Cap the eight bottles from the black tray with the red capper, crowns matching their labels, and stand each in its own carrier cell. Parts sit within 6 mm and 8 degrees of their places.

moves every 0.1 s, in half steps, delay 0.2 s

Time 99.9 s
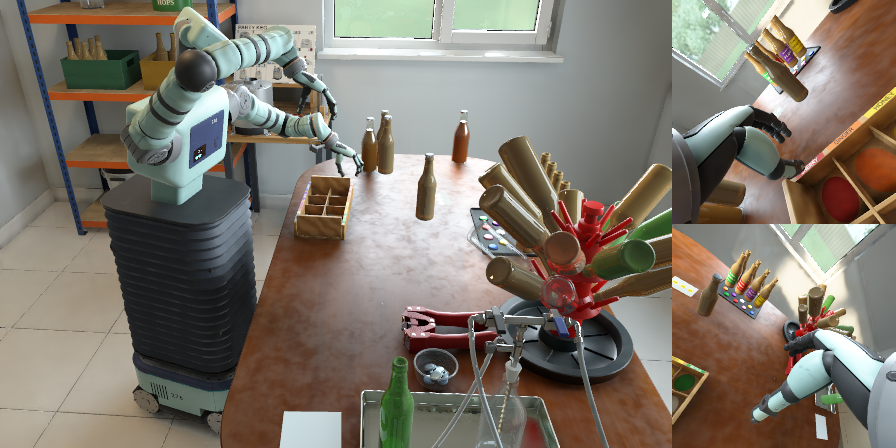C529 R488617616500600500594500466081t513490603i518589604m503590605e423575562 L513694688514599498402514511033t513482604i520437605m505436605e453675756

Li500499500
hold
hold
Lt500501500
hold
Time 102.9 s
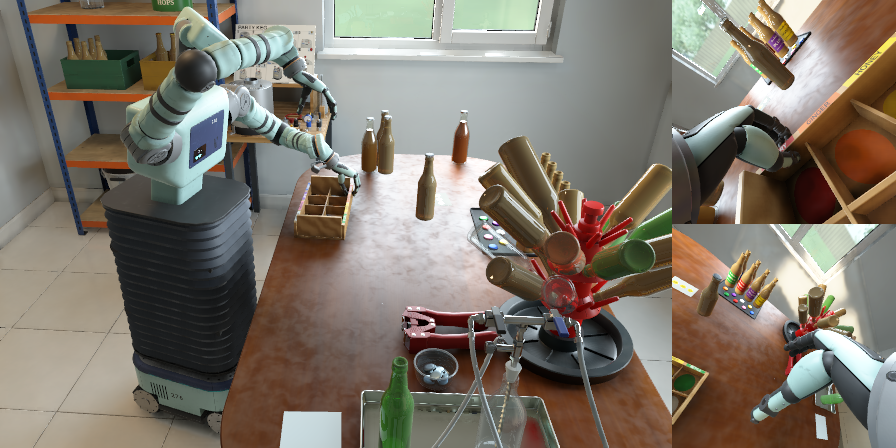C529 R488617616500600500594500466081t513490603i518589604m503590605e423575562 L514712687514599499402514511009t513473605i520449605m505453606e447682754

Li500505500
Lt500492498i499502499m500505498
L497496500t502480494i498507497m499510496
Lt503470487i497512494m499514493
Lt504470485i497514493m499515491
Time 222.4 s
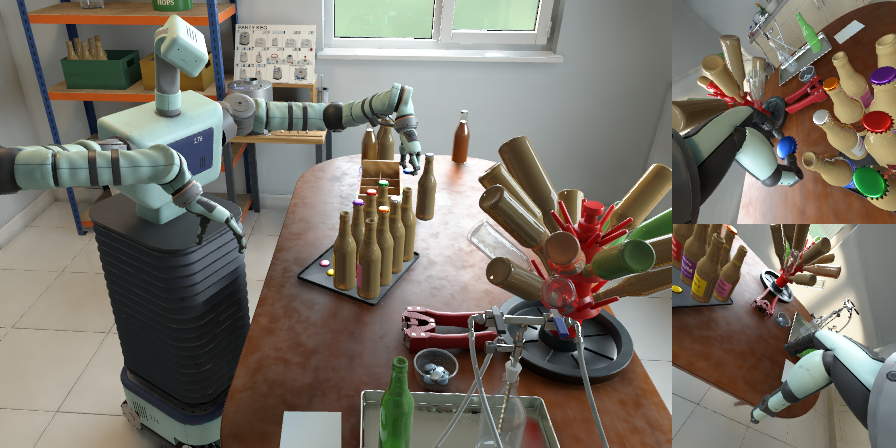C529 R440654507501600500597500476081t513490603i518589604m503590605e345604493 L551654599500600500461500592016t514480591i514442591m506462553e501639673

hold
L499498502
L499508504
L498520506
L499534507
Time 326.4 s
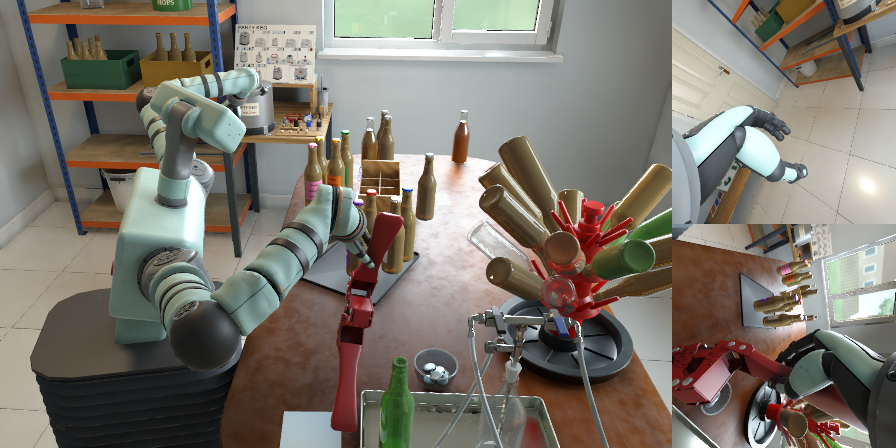C529 R518644476546589501500499600012t512526604i519551605m504550604e458621395 L415654690500600500579500439046t513490604i520432605m506431605e372616633

R492444497500500500500e506462502 L494444498e540384465
R496446499e508466503 L497448498e538404474
R500456500t496527487e509468505 L500458500e531424484
R502462501e508470503 L502464501e526436490
R500464500497500500500e509476505 L500464500e527438488
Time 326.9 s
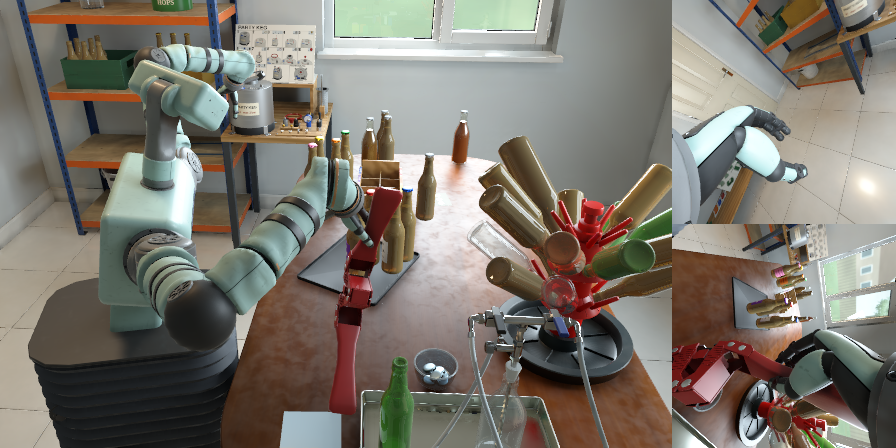C529 R517630475547588501500499600012t512526604i519551605m504550605e458612395 L414641690500600500579500439046t513490604i520432605m506431605e380586623

R500468500e512480504 L498468499e530440491
R500482500499500502500e512490504 L498482499500500500500e531452494
R498496499e510504503 L500494500e522478497
hold
hold
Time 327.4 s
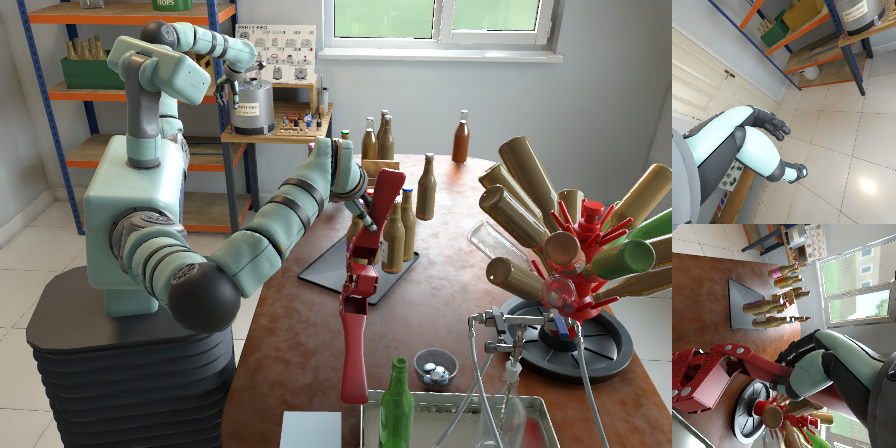C529 R517624476546589501500499600012t510525604i519550605m504550605e459606396 L415634690500600500579500439046t513490604i520432605m506431605e388569620

L497496500500500500500
R496492499
B498500494
B492500480
B485499463
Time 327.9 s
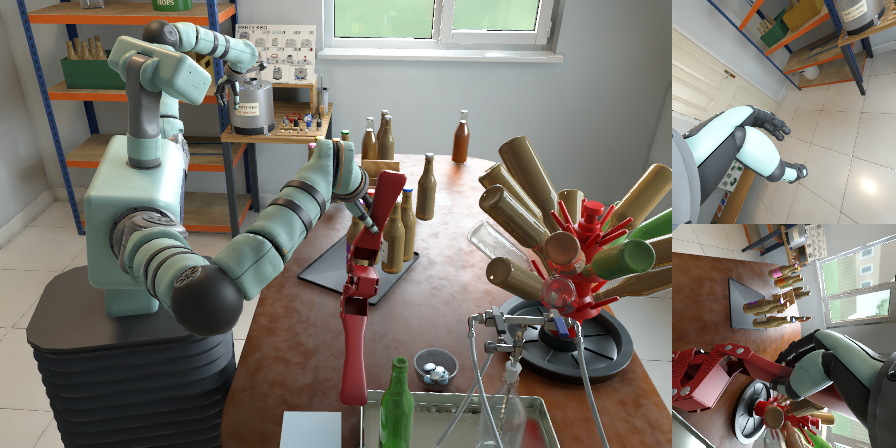C529 R518625476546589500500499600012t510525604i519550605m504550605e460607396 L416635690499600500579500439046t513490604i520432605m506431605e389569620

B480499449
B477499441
B477500441
B480500448
Rt500528487 B485499461
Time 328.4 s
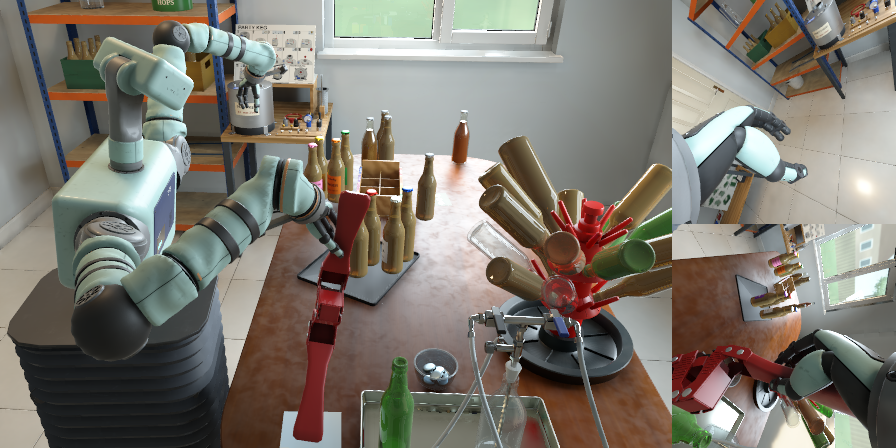C529 R500624452546589493517499599012t509525604i519550605m504551605e433607385 L436634681500600500568500426046t513490604i520432605m506431605e396569617

B492499479
hold
L502498501
hold
hold
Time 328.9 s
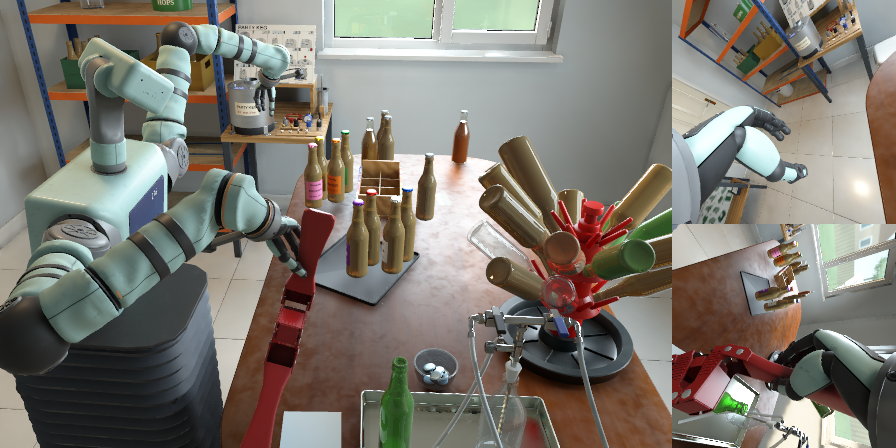C529 R489625441544589488527499596012t509526604i519550605m504551605e412607380 L447634675499600500560500420046t513490604i520432605m506431605e403569615

hold
hold
hold
Rt501528487m501487494
hold
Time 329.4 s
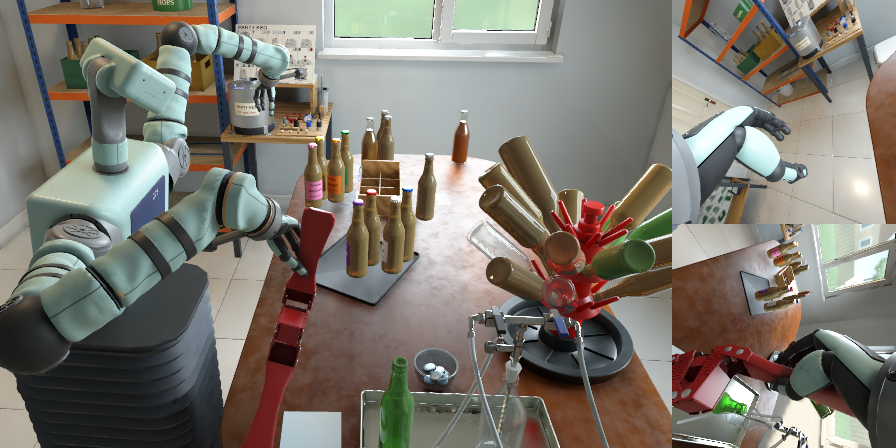C529 R488624441545589488526499596012t509526604i519550605m504551605e412607380 L447634675500600500560500420046t513490604i520432605m506431605e402569614

hold
R493500505
R493510512
R493524525499498502500t502528488i499489496m498488495
R492538537499496502500
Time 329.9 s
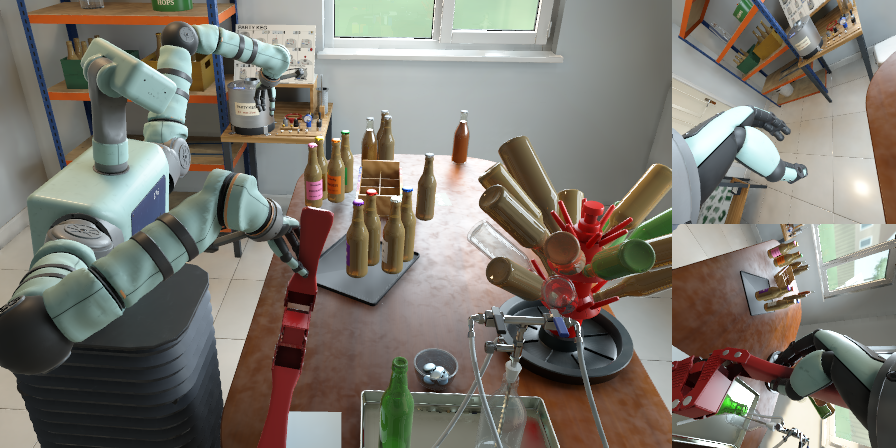C529 R489626442545589488526499596012t509526604i519549605m507551605e412607380 L447634675500600500560500420046t513490604i520432605m506431605e402569614

R490552548498496499500
R488560557498496499500
R487564561500496500500t503528487m498487494
R487566561500496500500
R486566560500496500500
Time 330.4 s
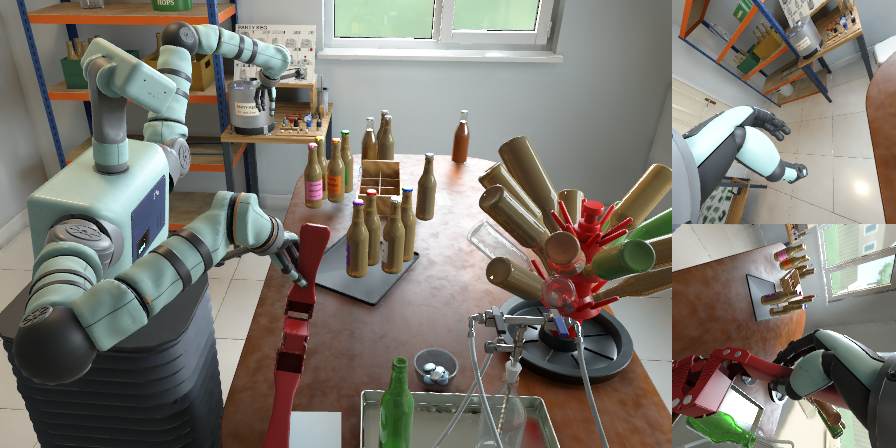C529 R487640454545589489523500597012t509525604i521549605m506551605e417612380 L447634675500600500560500420046t513490604i520432605m506431605e402569614

R486566560499494502500
R487564561
R487564561498496499500
R487566561498494499500
R487564561
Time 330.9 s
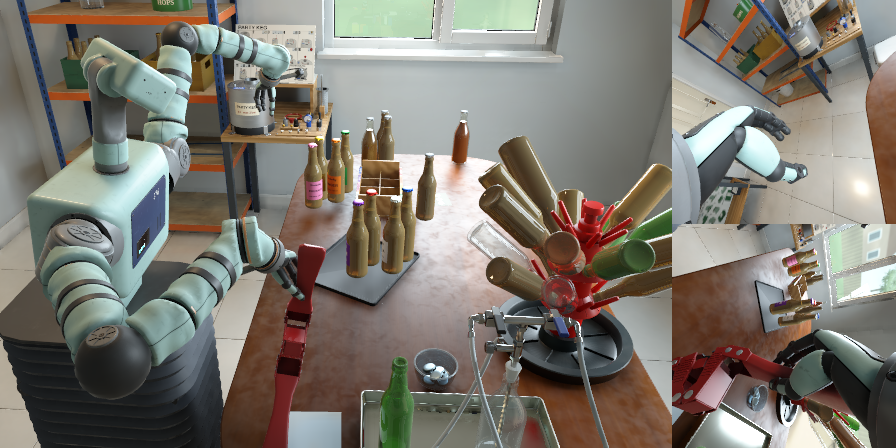C529 R485660472545589491520500598012t510525604i521549605m505551605e430623385 L447634676500600500560500420046t513490604i520432605m506431605e402569614

R487564561500496500500t503529487i497489495
R487566561498494499500
R487566561
R487566561499496502500
R487566559500494500500
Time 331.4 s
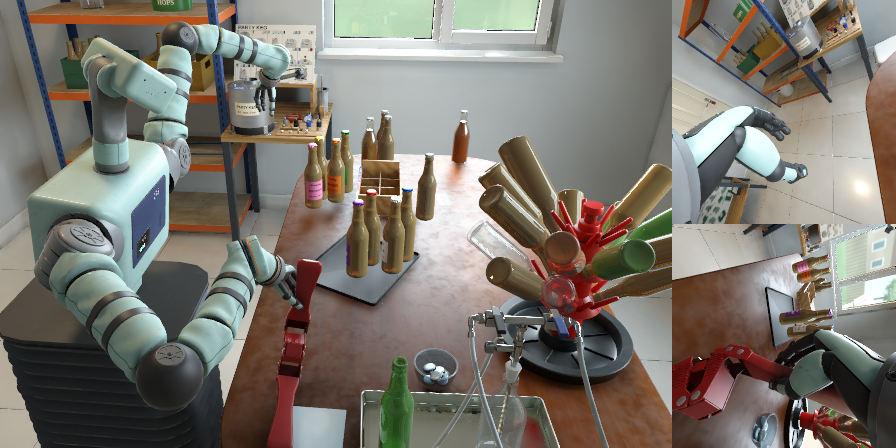C529 R482679489546588493515500599012t511525604i519550605m505551605e443640396 L447634676500600500560500420046t513490604i520432605m506431605e402569614

R488570557
R489576555497496500500
R491574554499494502500
R491572541500496500500
R491574524t508525489m499483492
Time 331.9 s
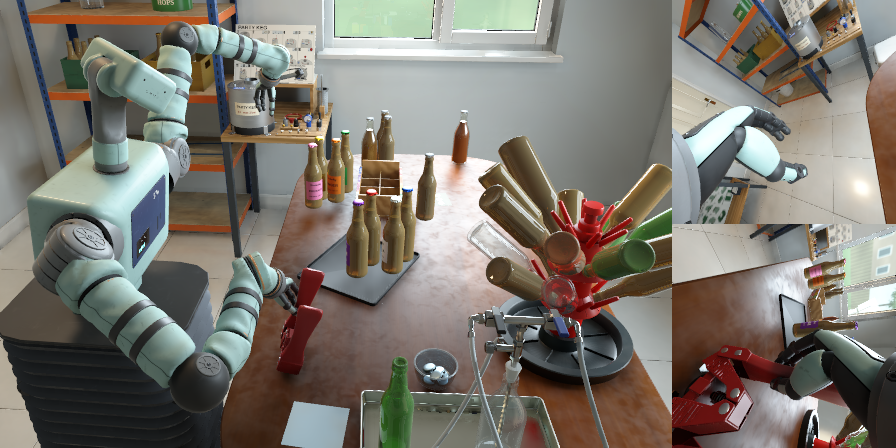C529 R480699506547588495511500599011t508527603i519550605m505552605e448659412 L447634676500600500560500420046t513490604i520432605m506431605e402569614

R495566509500498500500t515523491m499480490
R498544499t518523491i499494498m498479489
R498524496t517526489m497482491
R497510498
R497506498
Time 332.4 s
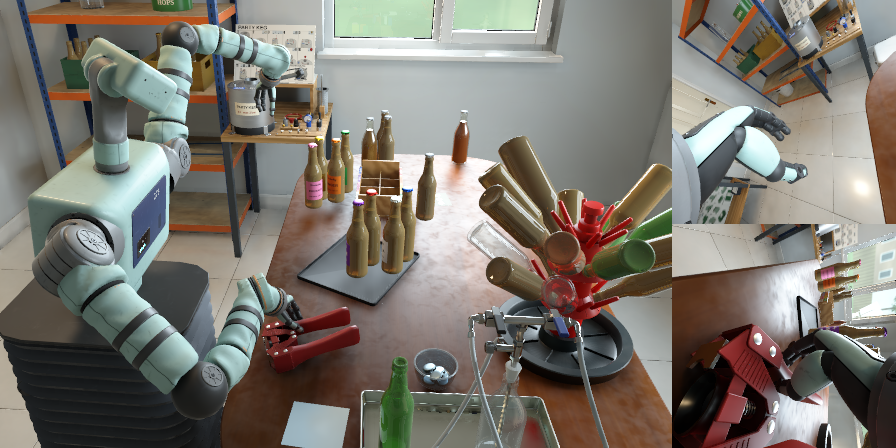C529 R479715512546588496509500600011t506526603i519548604m508551606e445670418 L447634676499600500560500420046t513490604i520432605m506431605e402569614

R498502499t509528487i498489496m496485492
R498500499
hold
hold
R498496499
Rt510528487m495484492
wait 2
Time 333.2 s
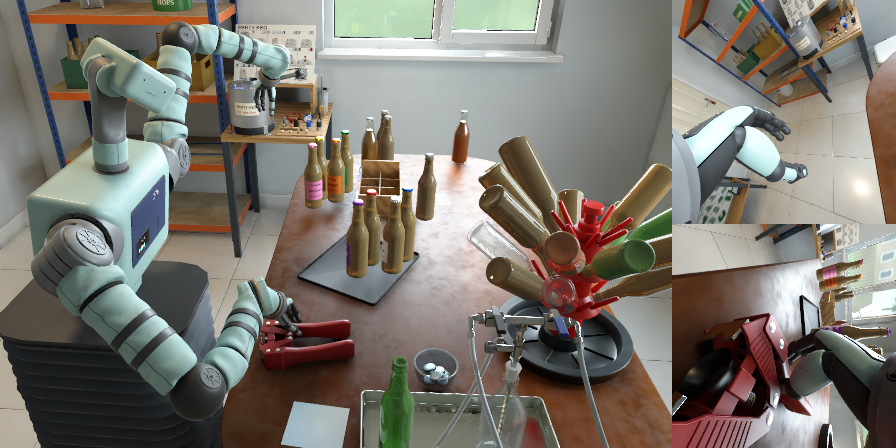C529 R479716512547588496509500600011t510526604i519550605m509551605e444671419 L447634676500600500560500420046t513490604i520432605m506431605e402569614

hold
R498498499t506517495i499494498m499491496
R498500499t500502500i500499500m501499500
Rt500499500i500501500m501501500
R498500496t500499500i500502500m501502500
Rt501499500i500502500m500503500
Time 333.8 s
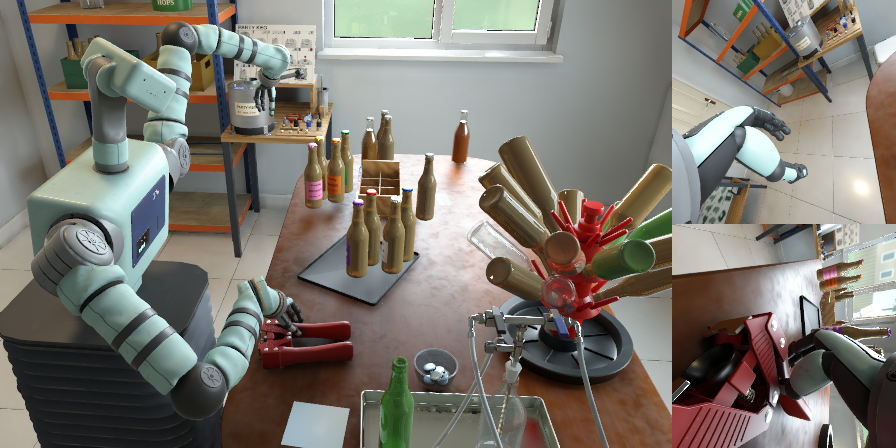C529 R479716512547588496509500600014t509524604i519550605m506551606e444671419 L447634676500600500560500420046t513490604i520432605m506431605e402569614

Rt501498500i500503500m500503500
R500500497t502493499i500508500m500508499
Rt503487499i500512500m499511499
Rt504488500
Rt504490500i501505500
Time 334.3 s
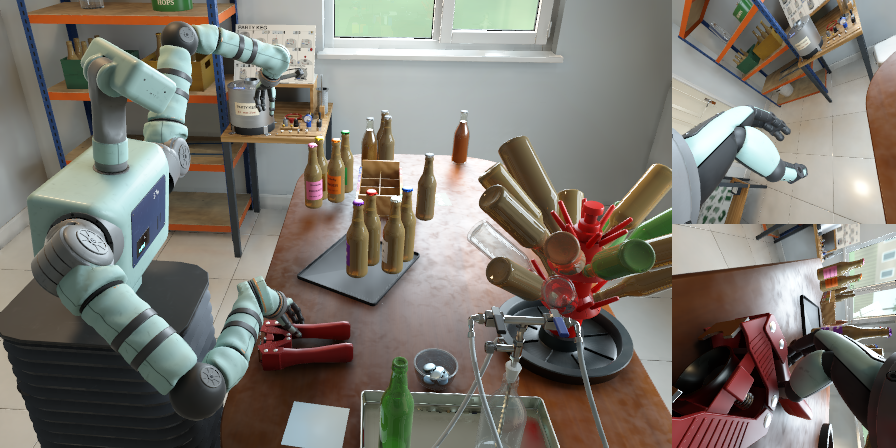C529 R479716512547588495509501600025t510520604i519557605m506558605e444671419 L447634676500600500560500420046t513490604i520432605m506431605e402569614

Rt504494500
Rt503497500
Rt502499500
Rt501501500
R497496498t500502501
Rt500502501
R498496499t499503501
hold
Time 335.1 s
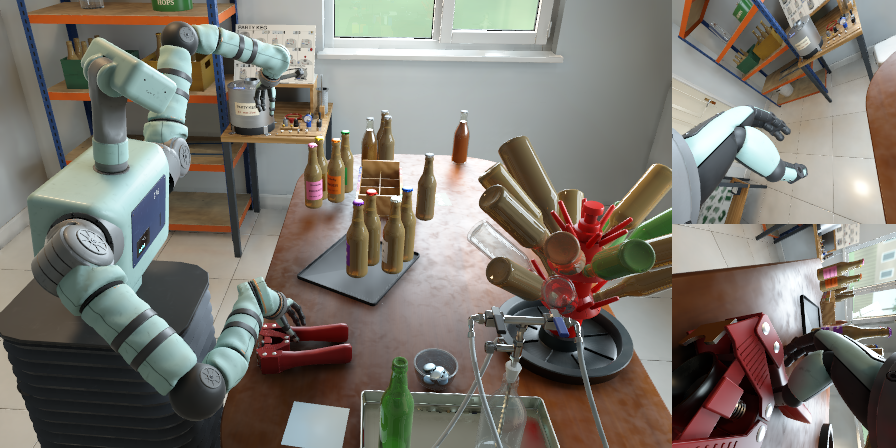C529 R479716512547588496509500600042t514510604i520564605m505565605e444671419 L447634676500600500560500420046t513490604i520432605m506431605e402569614

Rt498503500
L498500496498502499500
L503522487490508500500
Rt499503499 L514562466476520501500e494526533
L532604434459536503500e492548555
L553630391444556499500e494568569
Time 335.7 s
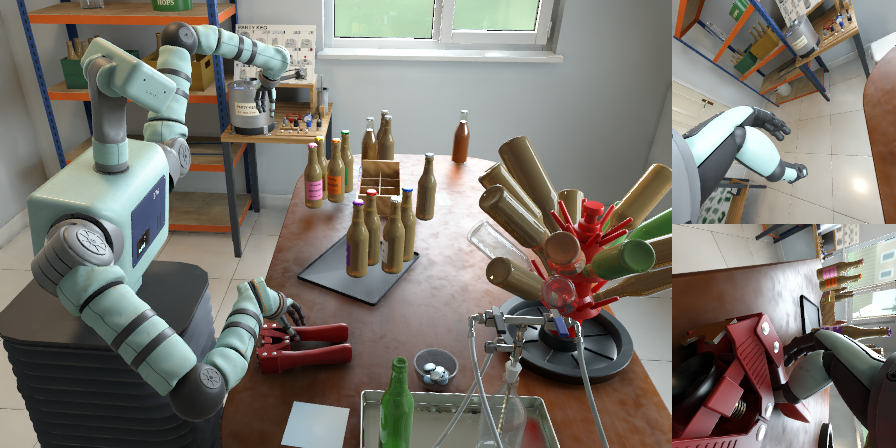C529 R479716512547588496509500600039t513512605i520564605m505565605e444671419 L448637674500600497558497419046t513490604i520432605m506431605e402570615

L572638340434576496500e505588575
L586624288429594493500e525606575
Rt500502500 L584592245429608487500e549616564
L569550218432620480500
L540508216440624473500e594602520
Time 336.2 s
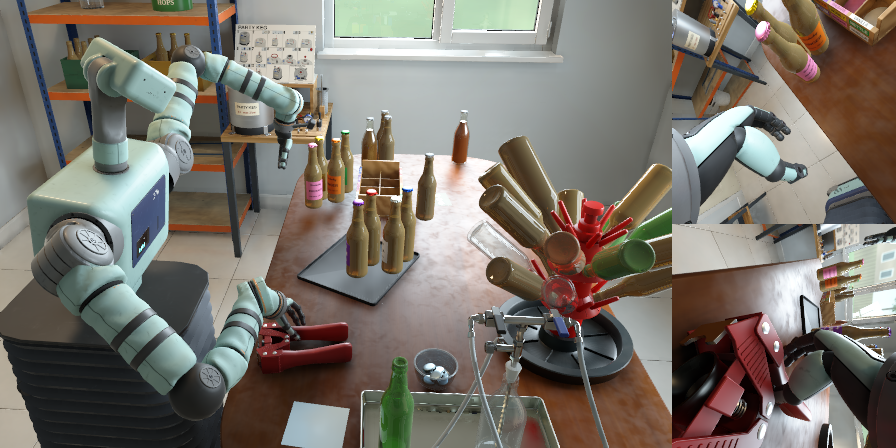C529 R479716512547588496509500600038t512514604i520564605m505565605e444671419 L463670637482586452505452413046t513490604i520432605m506431605e403590633

L506474237449620470500e597582503
L475456277458608469500e599562481
L458456327468590472500e584544477
L457464380476568479500e565526475
L469474430486542486500e540510481
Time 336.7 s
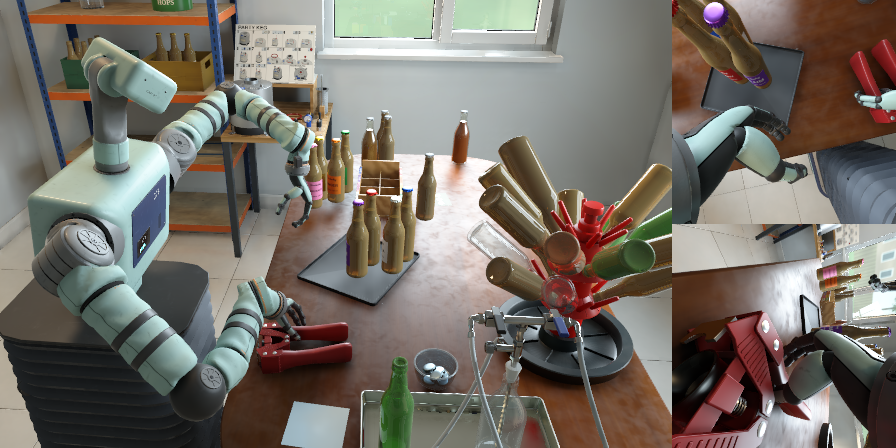C529 R479716512547588496509500600037t513515604i520564605m505565605e444671419 L469672567441569458428431489046t513490604i520432605m506431605e427615637

L485488470
L495494493496504499500
L496498499497500500500
Rt501500501
hold
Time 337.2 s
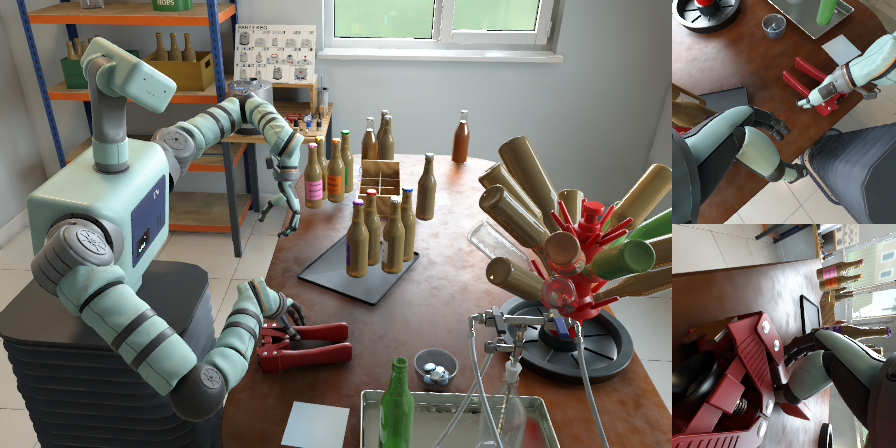C529 R479716512547588496509500600037t512515604i520564605m505565605e444671419 L462667550436572473423440523046t513490604i520432605m506431605e437618633

L505496494500504497500
L522492482500514487500
L547484463499528472500
L571472442499540456500e573540453
L587460418499550446500e590544431
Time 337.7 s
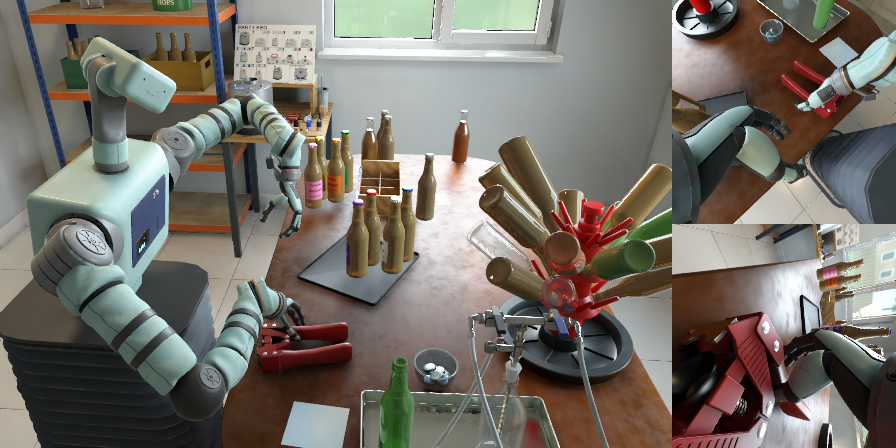C529 R479716512547588496509500600038t513514605i520564605m505565605e444671419 L465666548438574475422444527046t513490604i520432605m506431605e439619632

Rt500501499 L590448398500552442500e596538410
L584438388501550440500e590532395
L568434388502544443500e576526394
L548440403503534451500e557518402
L530452427503524464500e538512423
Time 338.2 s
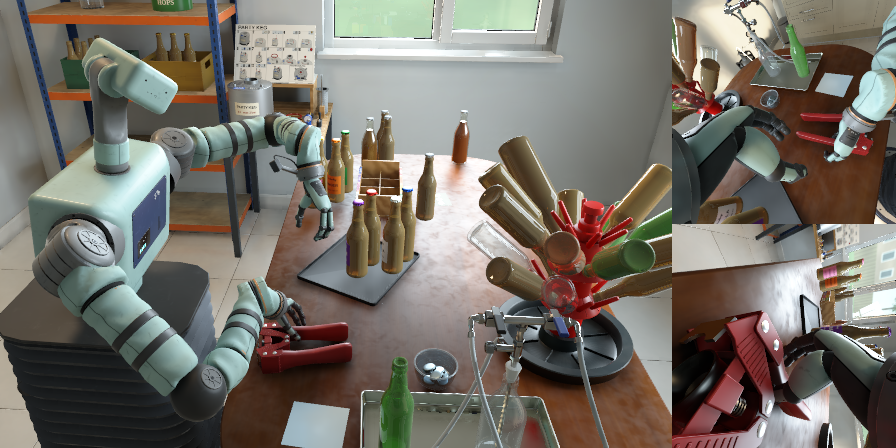C529 R479716512547588496509500600038t513514605i520564605m505565605e444671419 L489656526473596496425482563046t513490604i520432605m506431605e462628612

L516470457500514480500e522508453
L505486484499504492500e508508481
Rt500499500 L500494497e501506496
hold
hold
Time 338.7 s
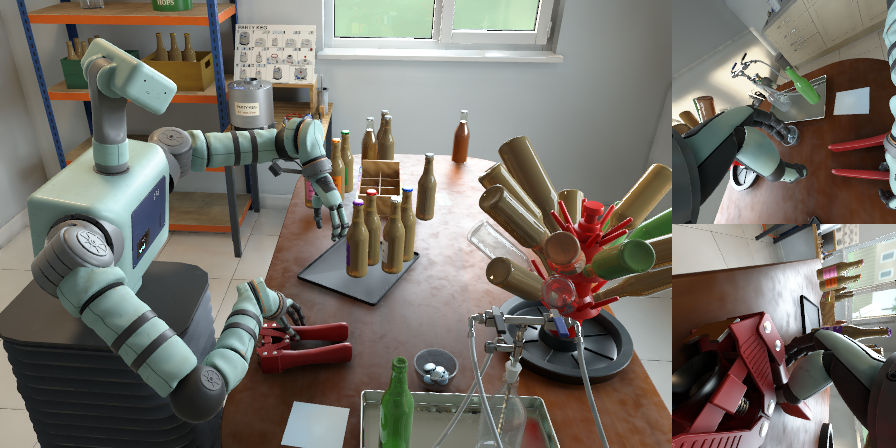C529 R479716511547588496509500600037t513515604i520564605m505565605e444671419 L498646509499600500436499577046t513490604i520432605m506431605e471631595

R498480499 L497508500497504500500t500499500
R498462499 L497522500494508501500t500496500i500503500m500503500
R500444500502500501500 L499538502490512503500i500502500m500501500
R501432498502500504500t500502500i500499500m500498500 L500548503488516503500t500490499i499505500m500504500
R510438487506496515500t500504500i500498500 L499556502486518504500t500496500i500504500m500504500
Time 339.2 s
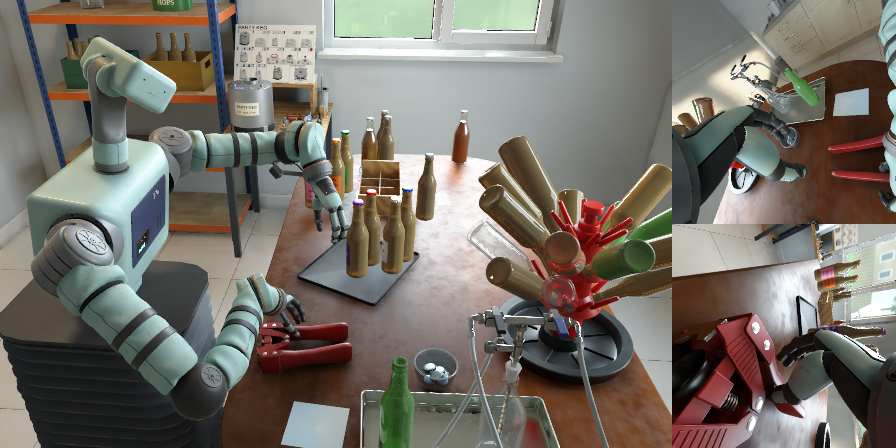C529 R479713511547588496509500600038t513514604i520564605m505565605e445669418 L497649509499600498438501579045t513489604i520432605m506432605e470634595

R520452478512494527500t500502500 L500560500485520506500t500496500i500503500
R528462468515494532500t500504500i500498500m500498500 L500564500482520506500t500500501i500502500
R531470464516492535500t501511498i499495499m500495499 L500566500482520506500t500498500i500502500
R535476462516492535500t500501500i499500500m500499500 L502566501483520505500t501490498i499506499m499505499e470572496
R538480461515494532500t500506499i500496500m500497499 L502566501483522505500t500498500i500501500m500501500e470568489
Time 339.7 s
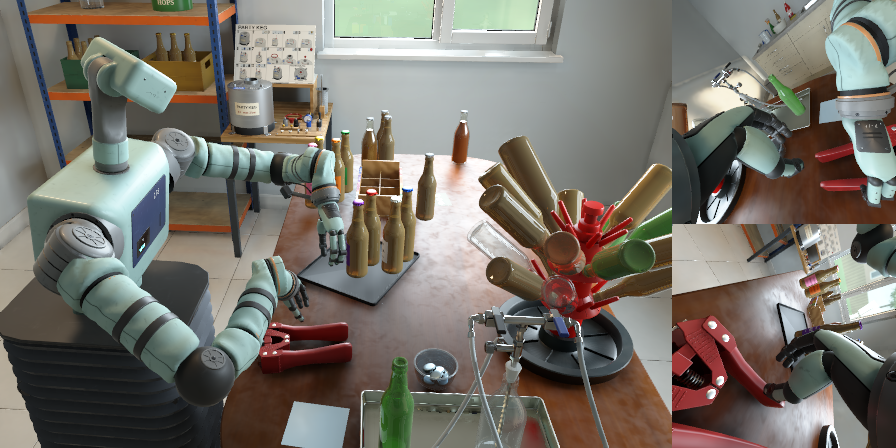C529 R482699507531595505506493600033t513517604i520562605m505563605e450655412 L498665509493599485453510587033t513482605i520437605m506437605e464652599

R537486460515494532500t499496501i501501501m500500501 L499566502483522505500t500502500m500501500
R537490460515494532500 L499566502485520506500
R534496460515494532500 L500564500485520506500
R533502462517492534500 L500562500485520503500
R537510463517494534500 L497562500486518504500t500501500i501504499
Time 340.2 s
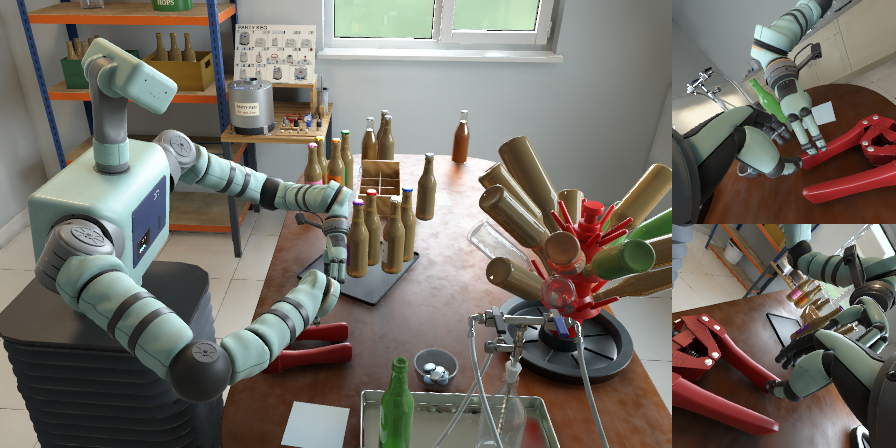C529 R492695497499598520503480598027t513520604i520560605m505560605e450649408 L498684509482594472470522593029t513480604i520439605m505439605e456669597

R537514466515496532500m499501500e513532546 L493560502489518504500i502511499
R519524479510496523500m499502500e507538546 L496542502494512501500i501505500
R503528492506498512500e500536536 L497526500497506500500i500501500
R497518500501500506500e501522521 L496512499
R496504502499500502500 Li500499500
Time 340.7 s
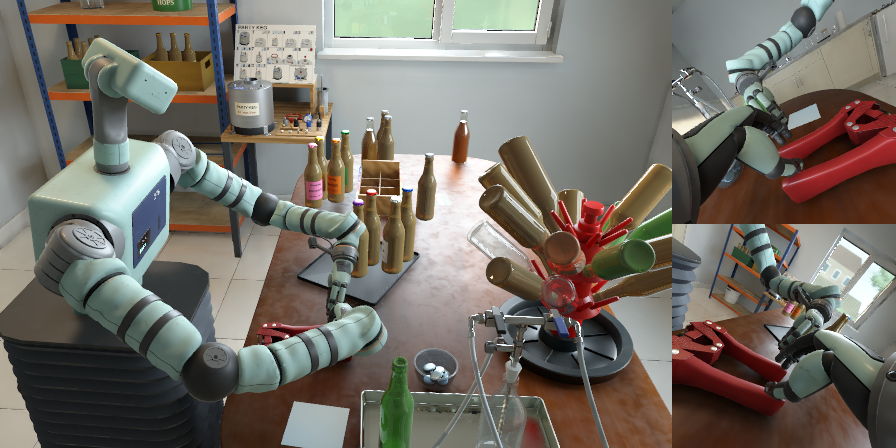C529 R500699488471590532504468595029t512518604i520560606m506560605e452657416 L499700509474589464483532593030t513482604i520440605m505439605e451677592

R497498500
hold
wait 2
R496496502 L500496500
hold
hold
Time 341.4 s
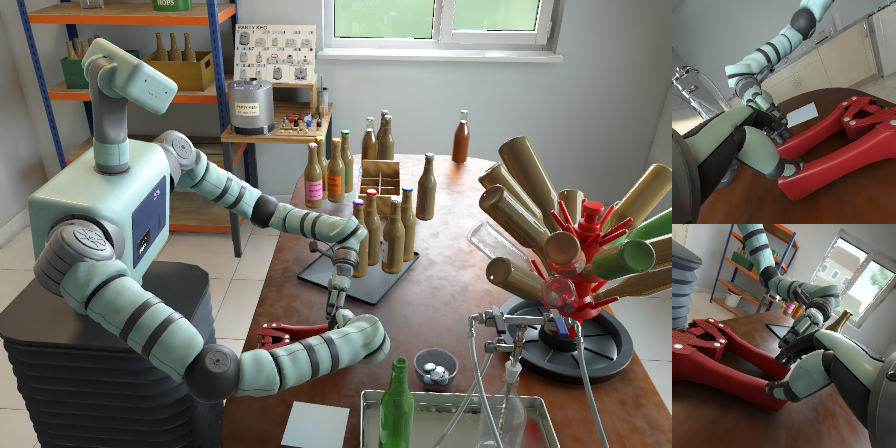C529 R500702488469589533505467594030t512518604i520560606m505561605e451660418 L498702509473589464484533593030t513482604i520440605m505439605e451678591

hold
hold
hold
L499498502
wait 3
R501508506500496500500 L496508505500496500500
R504522511499492502500e509518543 L498520509500494500500
R504532511499494502500e508522547 L499532512500494500500
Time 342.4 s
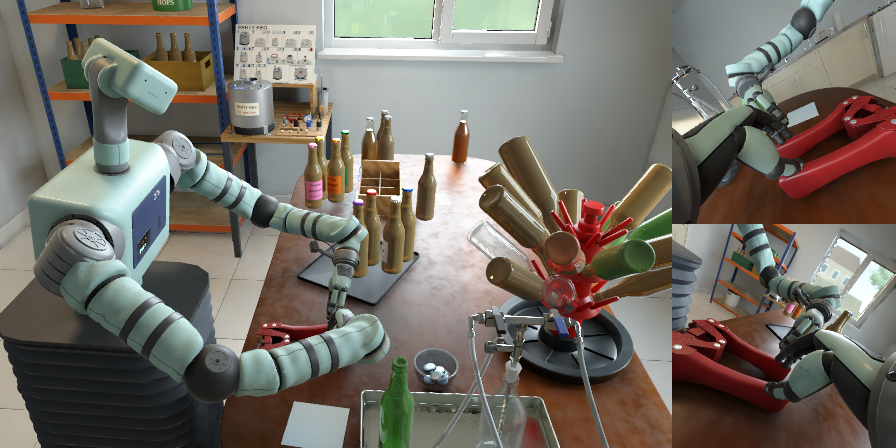C529 R500702488469589532505467594030t512518604i520560606m505561605e451660418 L499702509473589464483533593030t513482604i520440605m505439605e451678591

R501538508500496500500 L498540509500494500500
R500542503 L498542503
R497542500498498499500t500501500i500499500m500499500e499522537 L497542500503500500500t500499500i500501500m500502500
R498532499491498498500 L498530499507502501500t500496500m500501500
R498518499484496498500t500502500i500497500m500497500 L498516499514504501500t500499500
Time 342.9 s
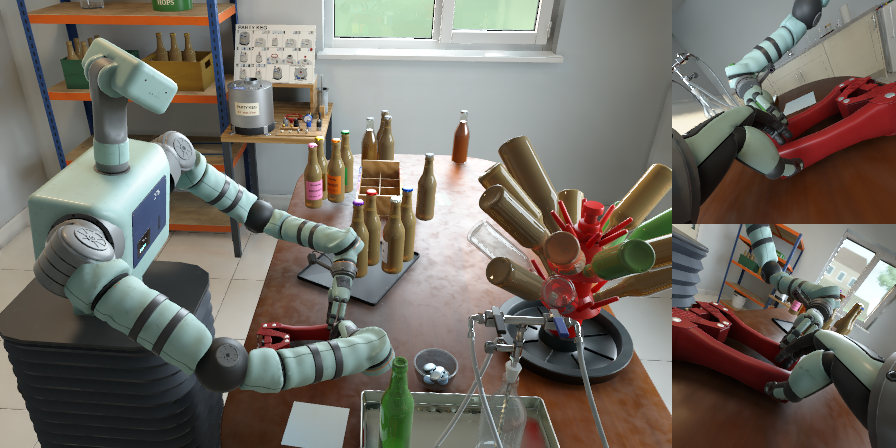C529 R501713490466589531501467595030t512518604i520560606m505561605e453665428 L499713511475589463479533592030t513482604i520440605m505439605e447682591

R498504499480492497500t501504499i499497499m500498499 L499506502522508502500t500496500i500501500m500501500
R498498499475492496500t500502500i500497500m500498500 L499498502524508501500t501489498i499506499m500506499
R497496498474492497500t500503499i500497499m500498499 L499496502526508503500t500498500i500503500m500504500
R497494498475492496500t501510498i499494499m500495499 L499496502526508503500t500496499i500502500m500502500
R498496499477492497500t502519494i499490497m500491497 L499496502523508503500t501490497i500504499m500504499
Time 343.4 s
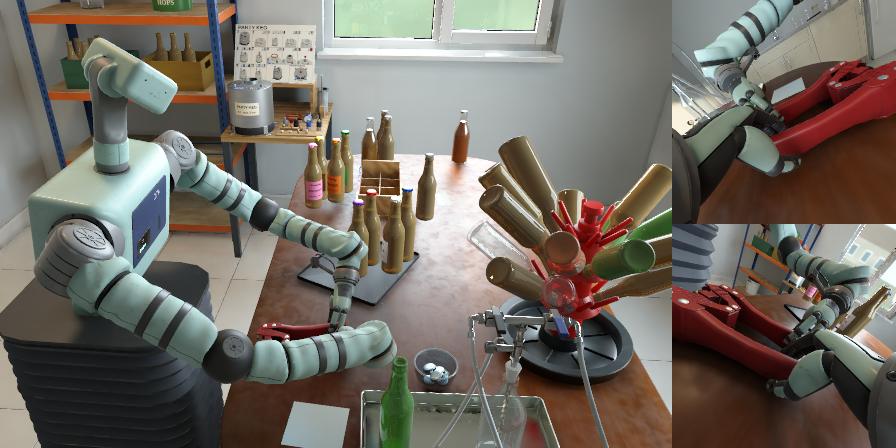C529 R501717490467593513494484599024t513522604i520557605m505558605e454664433 L499717512471594480484516597019t513474604i520443605m505443604e451679588

R498496499481494498500t503524490i498487496m499488495 L497496500519506502500t502481492i499509497m499508496
Rt501516494i499491497m499493497 Lt502482493i499510497m499509496
Rt500510497i499492498m500495499 L497494500t501491497i499507498m500506498
Rt501509497i499493498
R496496499498500499500t502517493i499489497m500492497 Lt502482493i499511497m500509497
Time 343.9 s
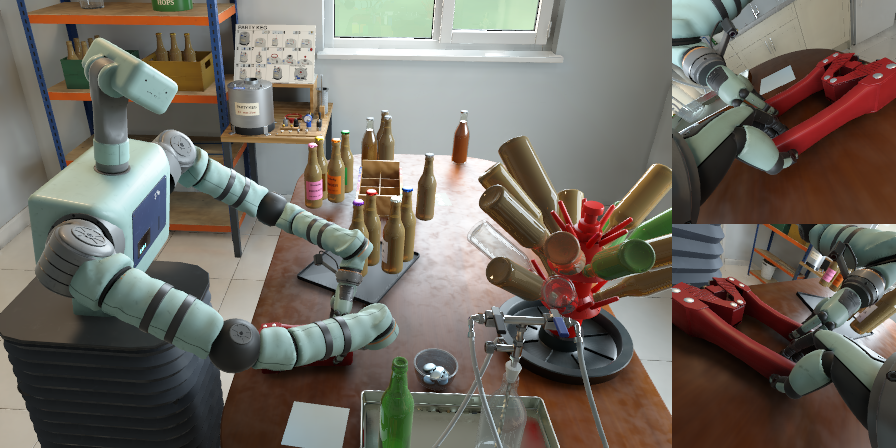C529 R501717489468595497489500599012t513529603i520553604m505553604e457660435 L499717513469595496489500599012t514470602i520445604m505445604e457674586

Rt503522490i498487496m499489496 Lt502478490i498513496m499511496
Rt503524489i498485495m499488495 Lt502477489i498514496m499512495
Rt503525489 Lt502476489
Lt503476489m500512495
R497496500t503526488
hold
R496486499501500496500 L496486499501502496500
R494466498501500486500 L494468498501502486500
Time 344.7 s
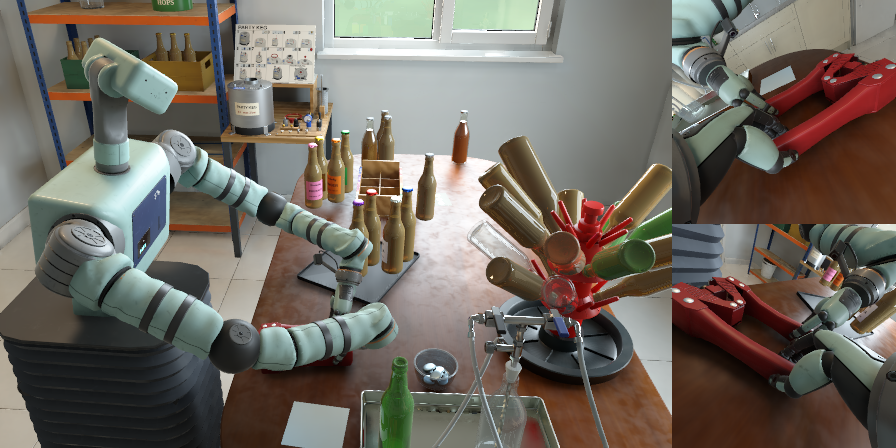C529 R501717489469595496489500599011t513529603i520552605m505552604e457660435 L499717513469595496489500599011t513470603i519446605m505446604e457674586

R491448495500502477500 L492450497500502477500
R489438494501502473500 L492440497501502473500
R488440496501502473500 L492442497501504473500
R491446498501502476500 L494450495501504476500e500494510
R494450498502502478500 L497454498500502477500
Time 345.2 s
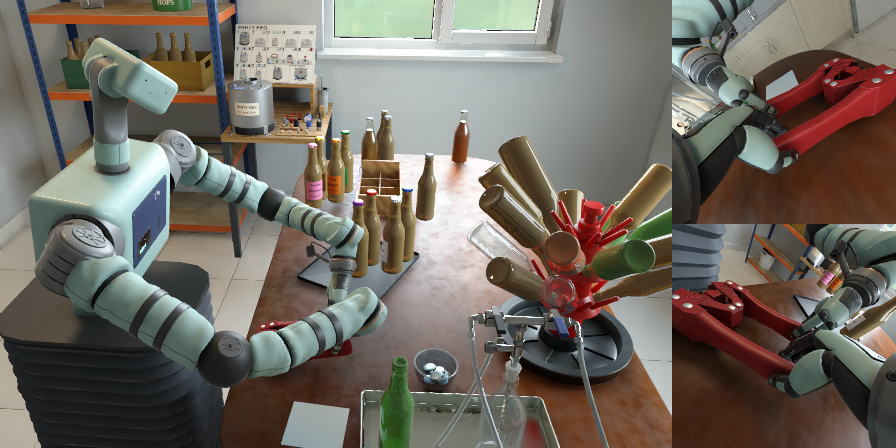C529 R501708488484599497490502600011t513529603i520552605m505552604e455658423 L498708512484599497490501600011t514470603i520446605m506447604e457672591

R492450497500502480500 L494454498499502479500
R492452497500502480500 L494456498500502480500
R492454497502502478500 L494456498502502478500
R491456498502502478500 L494458498500502480500
R491458498500502480500 L494458498500502480500
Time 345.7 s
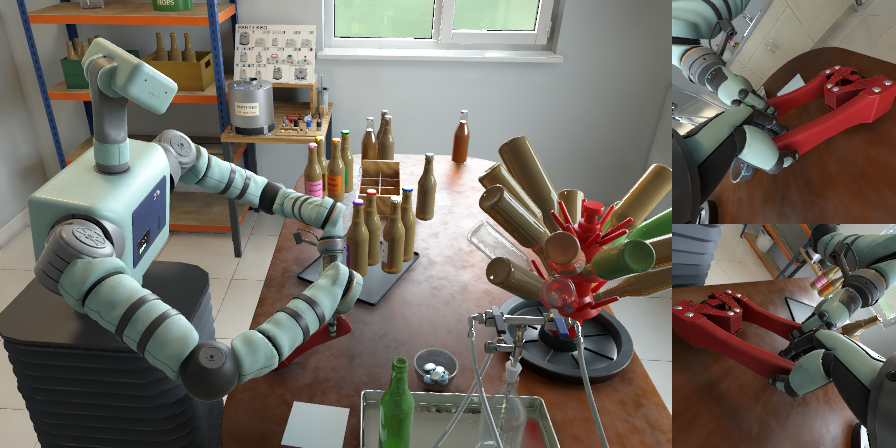C529 R500695487506600497493503600011t513529603i520552605m505552604e451654413 L498695511506600498493503600011t514470603i520446605m506447604e457669595

R492458497500502480500 L495458496500502480500
R492458497499502479500 L495460496500504480500
R492460497499502479500 L494462498502502478500
R492462497500502480500 L494462498502502478500
R491462498502502478500 L494464498500502480500
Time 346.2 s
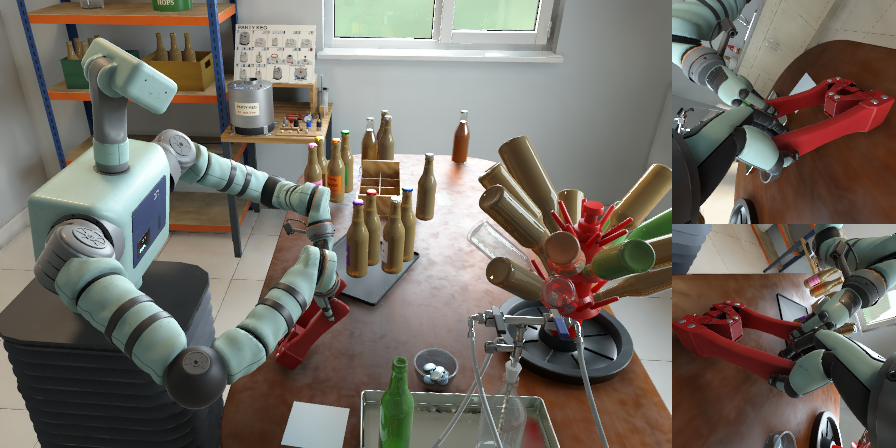C529 R499684486527596497496504600011t513529603i520552605m505552604e448650406 L498685510526596497496504600011t514470603i519446605m506447604e458666597

R491464498502502478500 L494466498499502479500t502475488m499511496e500502497
R492466497500502480500 L494466498500502477500e500504497
R492468497500502480500 L497466498502502478500
R492468497499502479500 L497468498500502480500
R493470499499502479500 L494470498500502480500
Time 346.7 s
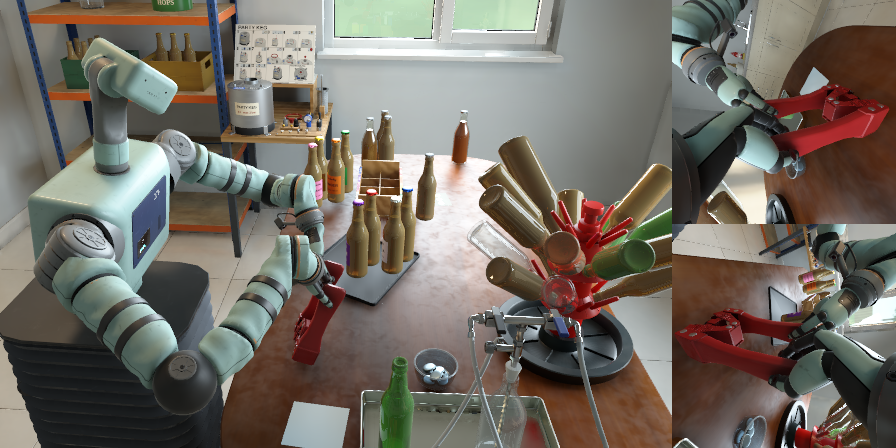C529 R498674486546589498498504600011t513529603i520552605m505552604e445648402 L497675510546589497499504600011t514470603i519446605m505447604e458666597

R493472499502502478500 L494472498502502478500
R492474497502502478500 L496474499500502477500
R492474497499502479500 L497474498500502477500
R493476499499502479500 L497476498502502478500
R494480498500502477500 L496480499502502478500
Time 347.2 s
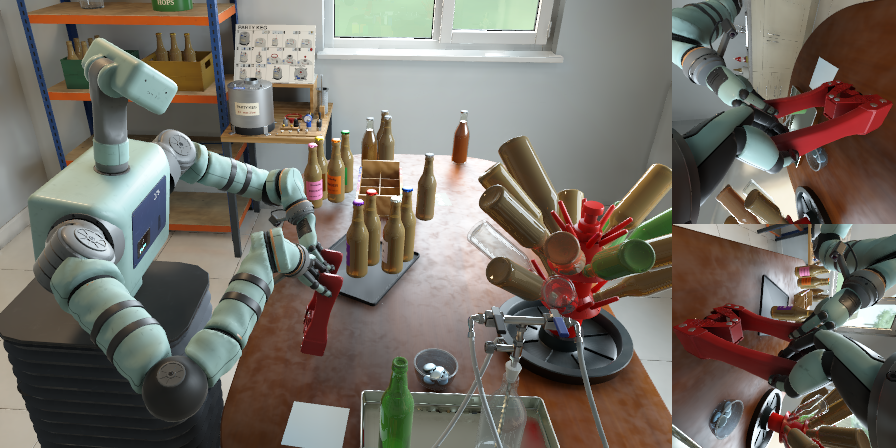C529 R497667485563577497501503600011t513529603i520552605m505552604e442648399 L497668509563577496502504600011t514470603i519446605m505447604e458665598

R494482498502502478500 L494480498500502477500
R494482498502504478500 L495480496500502477500
R494484498499504479500 L497484498502502478500
R494488498499502479500i497485494m500490496 L496486499500502480500
R494488498500502477500 L496486499499502479500
